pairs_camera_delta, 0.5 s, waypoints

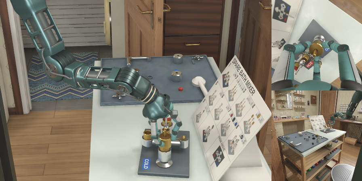R 94 157 1453, 22 89 40, -97 23 4, 36, tips 0 -27 153, 22 13 151, -23 13 151. Base. Camera 956, -1 -88 -48

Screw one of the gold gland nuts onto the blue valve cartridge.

position x=+1 y=+1 z=+0 rotation rx=+5.1 ry=+20.1 rz=+8.4 grip=-15 thumb thumb_x=-1 thumb_y=+9 thumb_z=-3 index index_x=-12 index_y=-1 index_z=-3 middle middle_x=+13 middle_y=-5 middle_z=-5 | base forward=+0 left=+0 turn_left=+0.0
